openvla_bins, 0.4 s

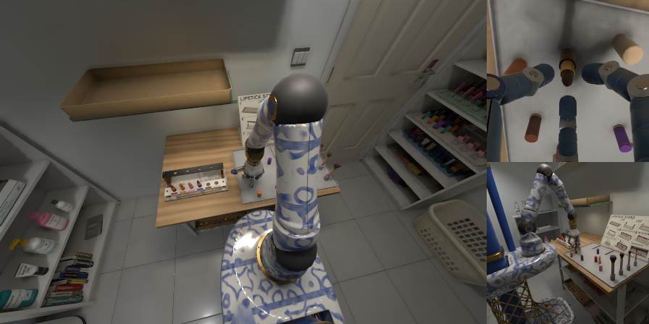R 44 84 801, 0 59 81, 15 -80 58, 30, tips 0 -23 146, 20 12 146, -20 12 147. Base. Head -11 54. Camera 771, 0 -59 -80

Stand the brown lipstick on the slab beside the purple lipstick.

128 138 142 128 128 128 27 128 133 128 124 126 128 132 125 128 128 128 128 128 128
